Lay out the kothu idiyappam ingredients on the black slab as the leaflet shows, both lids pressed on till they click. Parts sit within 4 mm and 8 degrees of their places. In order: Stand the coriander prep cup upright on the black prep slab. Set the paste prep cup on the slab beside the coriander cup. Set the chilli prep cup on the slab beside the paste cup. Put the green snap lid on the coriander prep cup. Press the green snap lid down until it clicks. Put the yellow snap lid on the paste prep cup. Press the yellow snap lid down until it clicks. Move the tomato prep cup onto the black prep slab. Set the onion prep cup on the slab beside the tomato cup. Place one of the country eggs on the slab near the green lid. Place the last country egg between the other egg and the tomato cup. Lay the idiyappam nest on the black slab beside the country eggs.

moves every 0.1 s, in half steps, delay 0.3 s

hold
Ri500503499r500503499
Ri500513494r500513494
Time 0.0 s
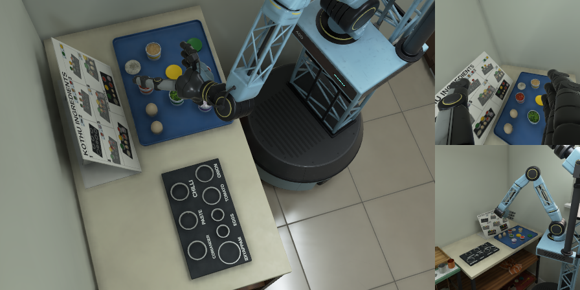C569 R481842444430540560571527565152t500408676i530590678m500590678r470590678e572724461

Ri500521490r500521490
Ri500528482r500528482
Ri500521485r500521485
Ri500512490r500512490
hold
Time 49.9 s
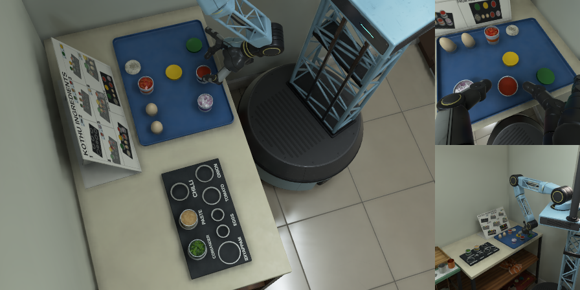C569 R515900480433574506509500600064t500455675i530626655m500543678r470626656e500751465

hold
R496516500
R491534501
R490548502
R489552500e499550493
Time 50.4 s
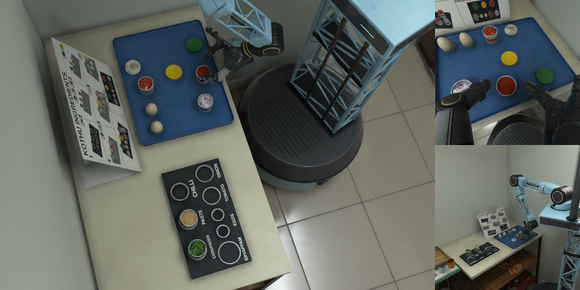C569 R515901480433574506510500600064t500455675i530626655m500543678r470626656e500752466

R493542501
R497526501
hold
R502504501
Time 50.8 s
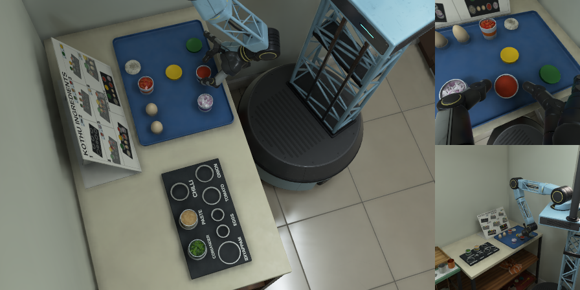C569 R513910481433574506510500600064t500455675i530626655m500543678r470626656e500760466

hold
hold
Rt500508501m500494500
hold
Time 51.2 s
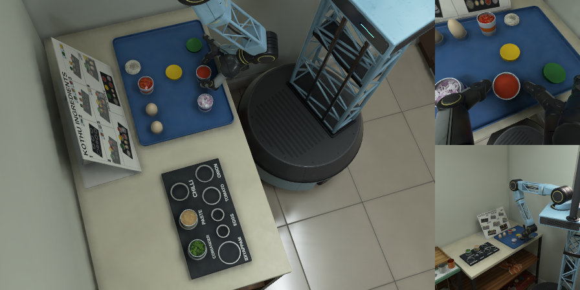C569 R512913481433574506510500600064t500455675i530626655m500543678r470626656e500764465

Rt500508500m500494500
Rt500506500m500494500
Rm500495500
Rt500503500
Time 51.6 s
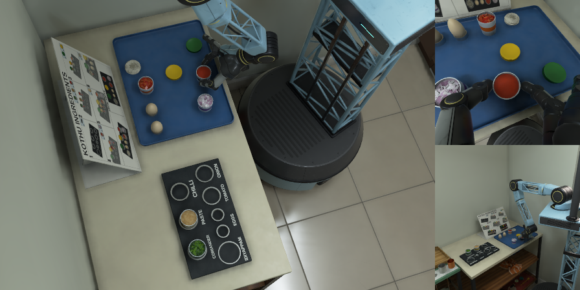C569 R513913481433574506510500600054t500461676i530626655m500538678r470626656e500764465

Rt500505499m500494499
Rt500506499m500492498
Rt500507499
Rt500508498
Rt500509498
Rt500509498
R500496500
R500486500
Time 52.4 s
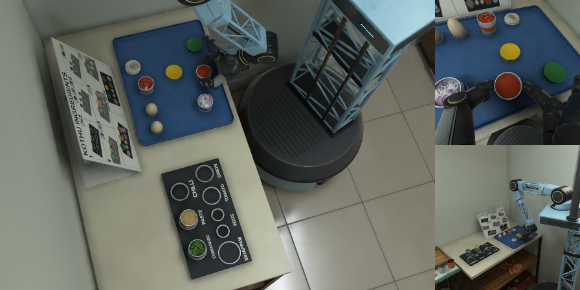C569 R513913481433574506510500600047t500465676i530626655m500535678r470626656e500764465

R501472498
R499452493
R497440488
R497448486
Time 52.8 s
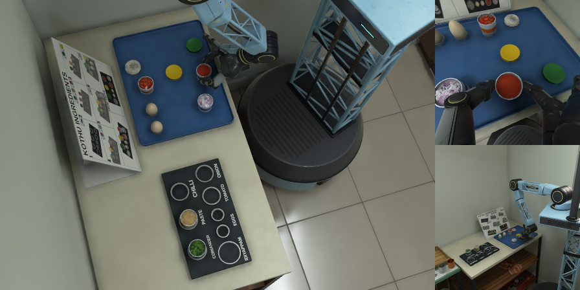C569 R513912481433574506510500600047t500466676i530626655m500537678r470626656e500763465

R498464488
R499482493
hold
hold
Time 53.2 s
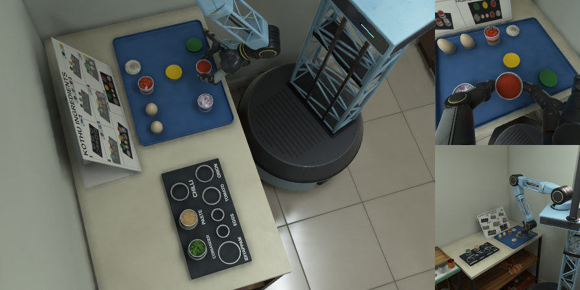C569 R512901478433574506510500600047t500466676i530626655m500537678r470626656e500751465

hold
R498492488500498500500
R495484470500494500500
R490482441501488498500
R486486420502482496500e524456449
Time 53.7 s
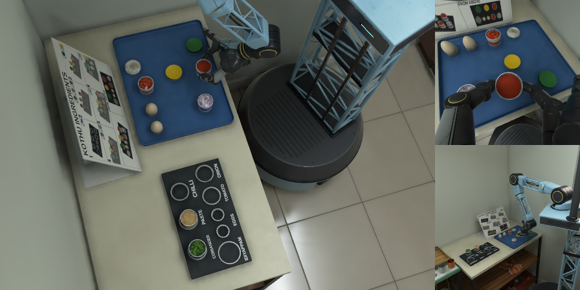C569 R512900478433574506510500600047t500466676i530626655m500537678r470626656e501749465

R482490403502480496500
R482494394501478498500
R482498393499476497500
R483502393499476497500
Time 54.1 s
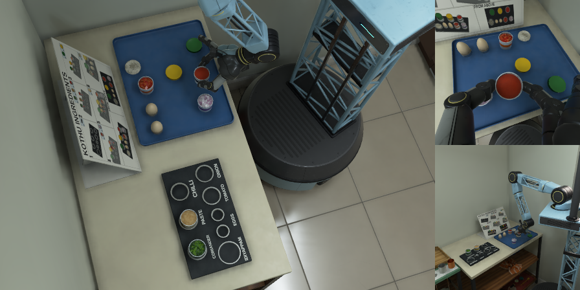C569 R510897467434575501501499600047t500467676i530626655m500537678r470626656e504742458

R480502394499476497500
R480504394499476497500
R482504393499476497500
R482506395498476499500e526490459
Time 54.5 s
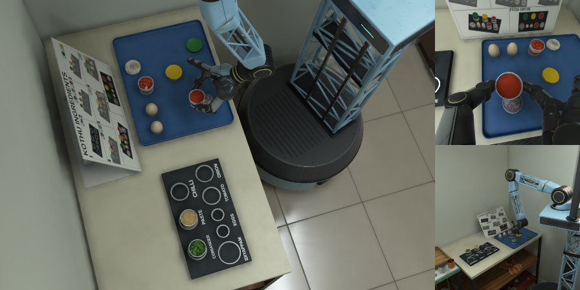C569 R506896444435576491485499599047t500467676i530626655m500537678r470626656e510736447

R482506394498476499500e526494459
R482508395500476500500e521498466
R482508395499478502500e517502470
R482510394497478501500e517508470
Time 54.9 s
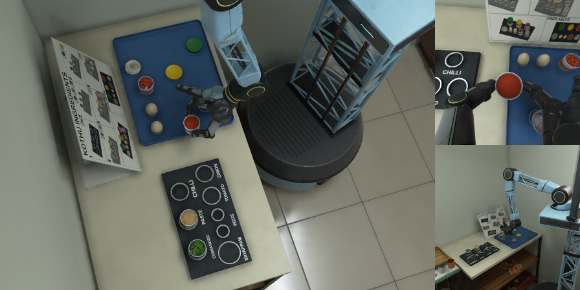C569 R502897421439576480468500595047t500467676i530626655m500537678r470626656e515733439

R482510395497476501500e517510470
R482510395499476502500
R483514402499478502500
R484514411497480501500
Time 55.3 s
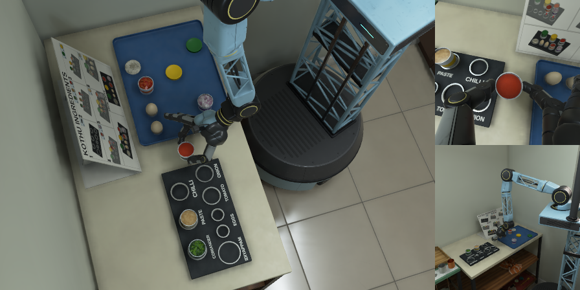C569 R498900399442576469453500588047t500467676i530626655m500537678r470626656e519734431

R489514434497484501500
R492512457497490501500
R498506480
R500502494499498502500
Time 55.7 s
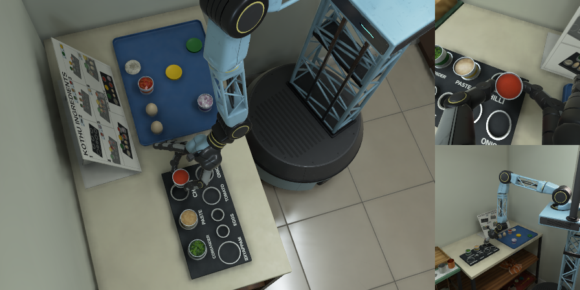C569 R495903377447575460440500580047t500467676i530626655m500537678r470626656e522737425

hold
hold
hold
R502510505
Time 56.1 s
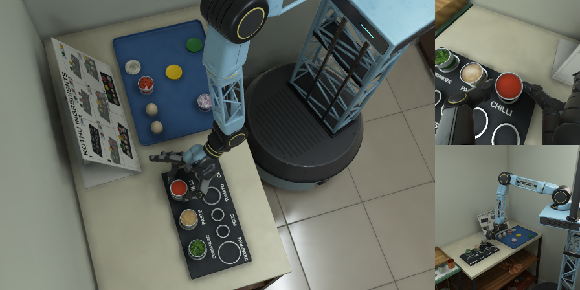C569 R494904371448574457436500577047t500467676i530626655m500537678r470626656e523740424

R503520508499500497500
R504524506
R499520502
R502520501
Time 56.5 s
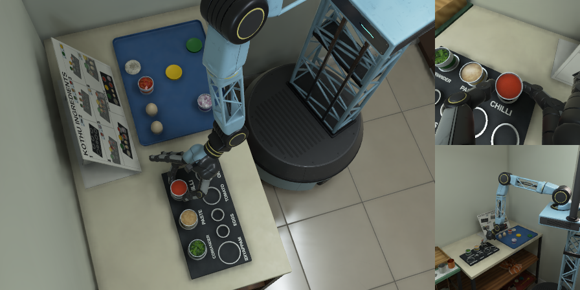C569 R494905372448574457436500577047t500467676i530626655m500537678r470626656e523741424

R502518501
R500510500
hold
hold
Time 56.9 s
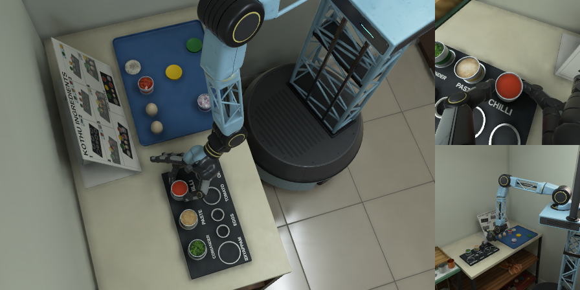C569 R494910372449574456436501577047t500467676i530626655m500537678r470626656e521745425

Rt500491500m500505500
Rm500506500
Rt500490500m500506500
Rt500490500m500505500
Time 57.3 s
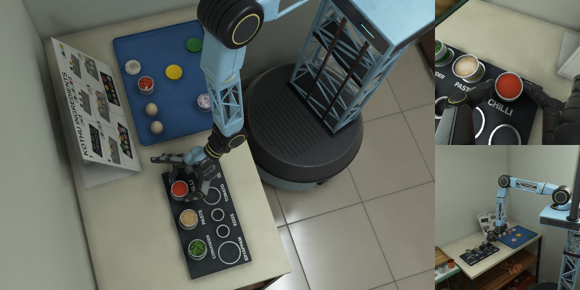C569 R494911372449574456436501577047t500467676i530626655m500537678r470626656e521747425

Rt500494500m500501500
Rt500497500
hold
Rt500501500
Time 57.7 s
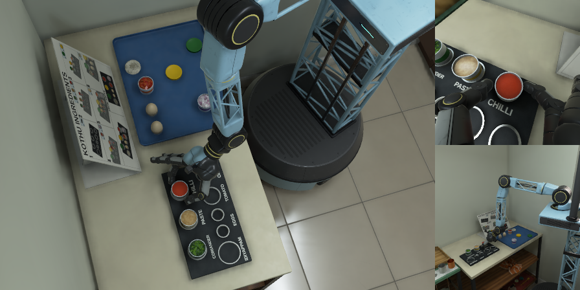C569 R494911372449574456436501577063t500456676i530626655m500543678r470626656e521747425

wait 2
R498484504t500497500i500498501m500504500r500499500
R497466507e506464500
R499450528502504496500i500499501m500503500r500500499e499446517
R504450552501508492500r500504496e490440535
R504462582501512487500r500505496e472446560
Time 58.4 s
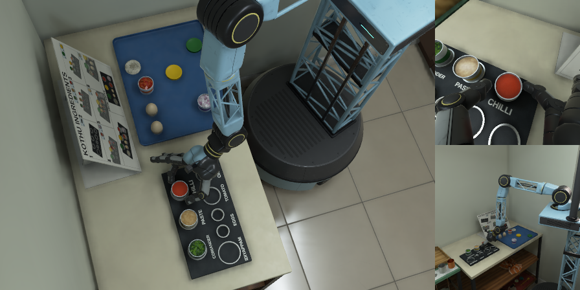C569 R494909373449574456436501577066t500454676i530625656m500544678r470624658e521746425

R506480605501514483500e466456570
R506492613502514479500
R505496615502514479500r500501499
R506496613502516479500
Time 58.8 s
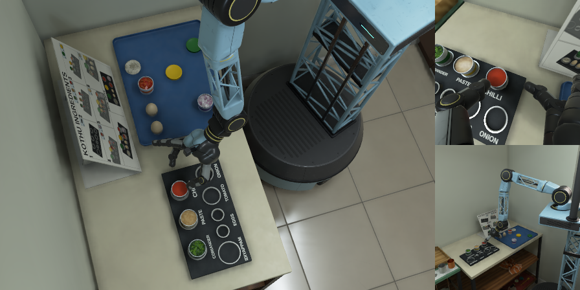C569 R495900386451578460441504581070t500452676i530625657m500546678r470623659e519734432

R507498616504516480500
R508500614504516480500
R506500613504516480500
R506500613506518481500e482478577
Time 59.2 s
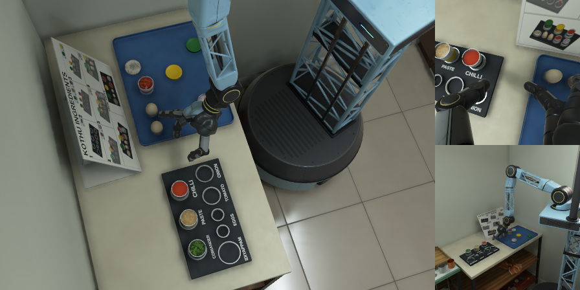C569 R497899409459585466451511587070t500452676i530625657m500546678r470625657e511728449

R508500614506518481500e487480571
R509502612506516481500e488482573
R506502613507516483500e490484580
R506502613507518483500e493484577
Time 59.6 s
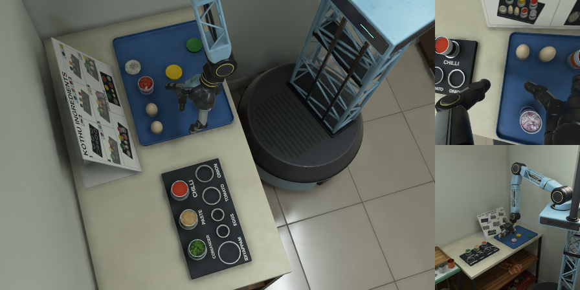C569 R498899434467591474464514592070t500452676i530625657m500546678r470625657e506724467

R509502612507518483500
R507502612507518483500
R506504613510518482500
R506504613509520484500
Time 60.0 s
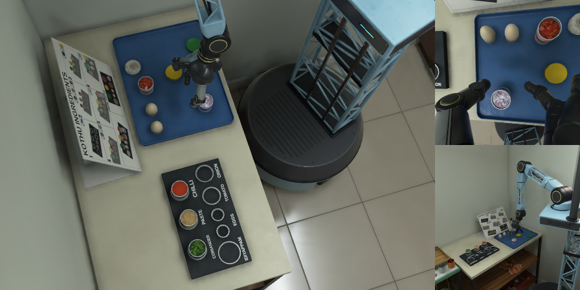C569 R500900458475595481478513597070t500452676i530625657m500546678r470625657e504721484

R507506612509520484500
R509506612511518485500
R507506612510518487500
R507508605510518487500
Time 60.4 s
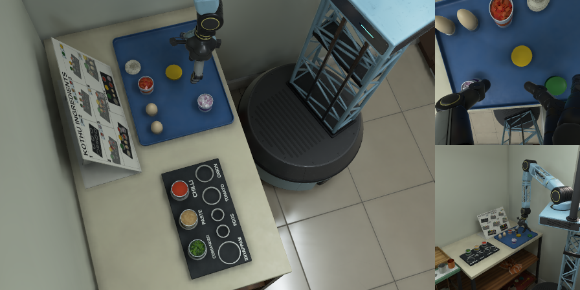C569 R502901481484598489493510599070t500452676i530625657m500546678r470625657e503718499

R508510599509516489500
R506512574508512492500
R503510549505508493500
R501506522
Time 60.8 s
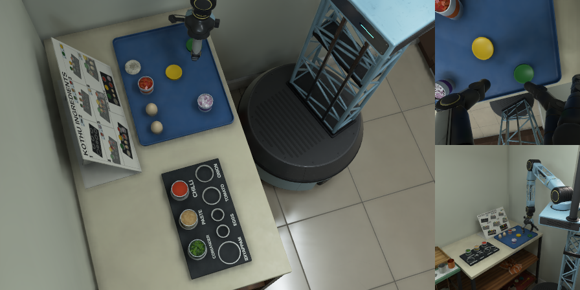C569 R504903507494600498508503600070t500452676i530625657m500546678r470625657e504718513

hold
R500500500
hold
hold
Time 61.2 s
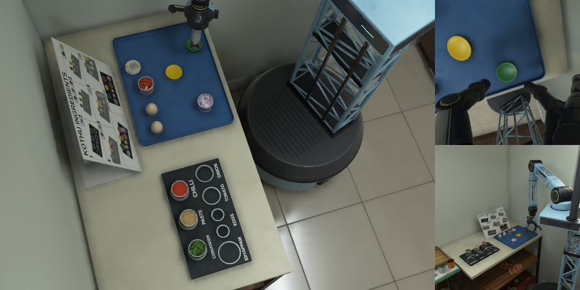C569 R505904514497600500512501599070t500452676i530625657m500546678r470625657e504720515

hold
R496510498
R493522497
R488540497
R488550497
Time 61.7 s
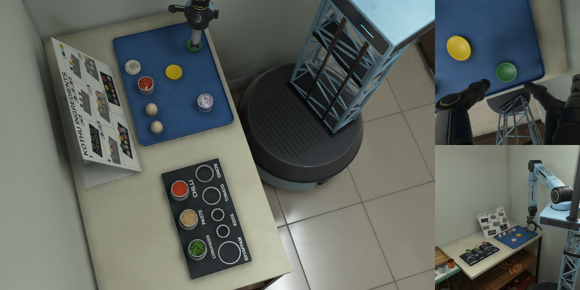C569 R505904514497600500512500599070t500452676i530625657m500546678r470625657e504720515

R491546501
R496536500
R497524501
R498516499
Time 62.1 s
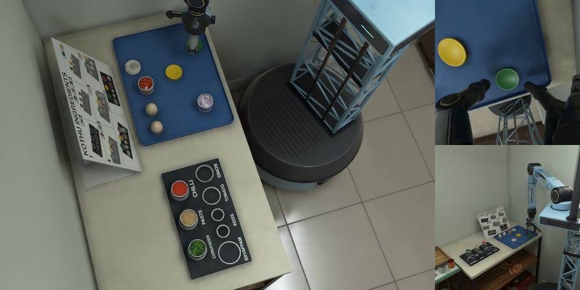C569 R502913513497600500512500599070t500452676i530625657m500546678r470625657e501727515

R498508499
hold
hold
Rt500502500m500498500
